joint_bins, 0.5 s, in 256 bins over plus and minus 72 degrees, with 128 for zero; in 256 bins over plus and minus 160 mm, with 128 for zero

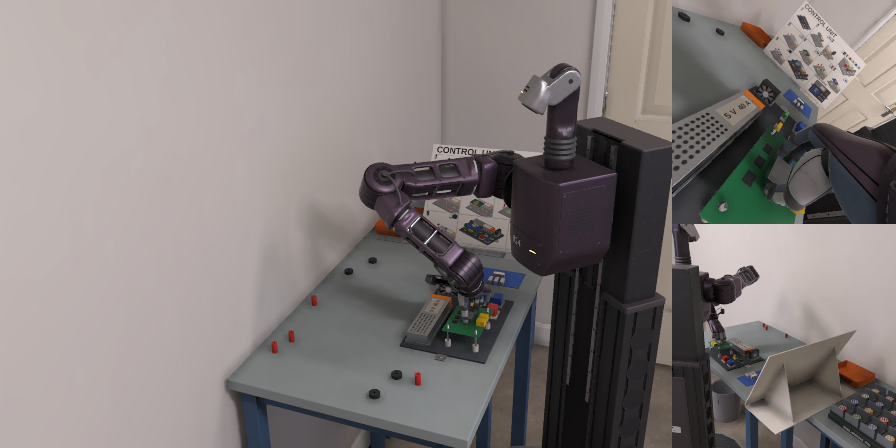R joints 97 10 -127 133 108 -72 -115, 212 -81 64, 1 -1 -100, -71 -70 0, 27, tips 14 19 104, 21 59 105, 4 59 105, -8 36 47, -18 35 42. Torso joints 654. Base. Camera 975 1242 992, -29 -86 -41, -94 34 -5

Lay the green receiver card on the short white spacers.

129 127 129 128 128 127 127 38 127 128 128 128 128 128 128 128 128 128 128 128 128 128 128 128 128 128 128
